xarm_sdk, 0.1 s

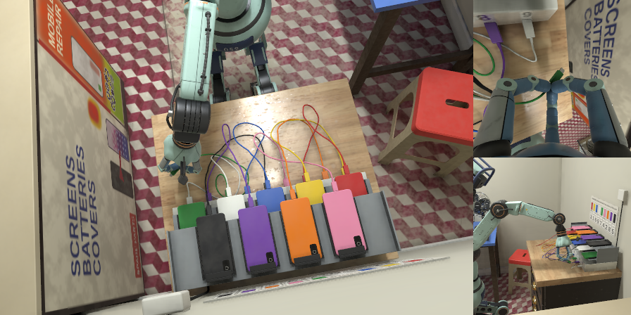R 569 -224 72, 13 -34 -93, -62 -76 19, 1, tips 0 -12 132, 7 3 131, -5 3 133. Base. Camera 867 -41 1054, -28 -2 -96, 17 98 -7
arm.set_servo_cartesian([568.6, -223.7, 72.5, 168.5, -18.2, -35.5])
arm.set_gripper_position(7)
arm.move_thumb(0.0, -11.5, 132.1)
arm.move_index(7.2, 3.1, 131.2)
arm.move_middle(-5.5, 3.1, 133.0)
base.move(0.0, 0.0, 0.0)

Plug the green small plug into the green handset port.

arm.set_servo_cartesian([574.5, -220.8, 82.9, 166.5, -19.7, -26.2])
arm.set_gripper_position(0)
arm.move_thumb(0.0, -7.8, 130.0)
arm.move_index(2.2, 1.1, 128.0)
arm.move_middle(1.6, -0.9, 127.8)
base.move(0.2, 0.0, 0.0)
